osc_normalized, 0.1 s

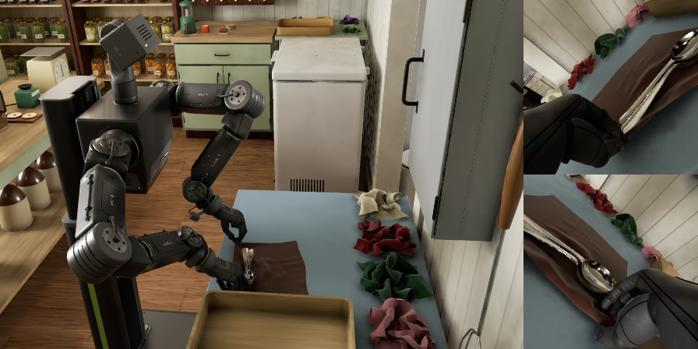R 364 -234 774, 11 2 -99, 98 14 11, 20, tips 13 23 104, 20 56 105, 5 56 105, -9 34 56, -18 33 50. L 336 -29 792, 10 1 -99, -99 -5 -10, 0, tips 16 -37 102, 21 -47 105, 7 -43 103, -9 -36 47, -18 -35 43. Base. Camera 596 -1253 1675, -13 87 -47, 99 13 -3

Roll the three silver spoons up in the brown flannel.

[0.002, 0.000, -0.003, 0.000, 0.000, 0.000, 0.64, 0.002, -0.007, -0.002, 0.000, 0.000, 0.000, 0.000, 0.000, 0.000, 0.000, 0.000, 0.000, 0.000, 0.000, 0.000, 0.000, 0.000, 0.000, 0.000, 0.000, 0.000, 1.00, 0.000, 0.000, 0.000, 0.000, 0.000, 0.000, 0.000, 0.000, 0.000, 0.000, 0.000, 0.000, 0.000, 0.000, 0.000, 0.000, 0.000, 0.000]
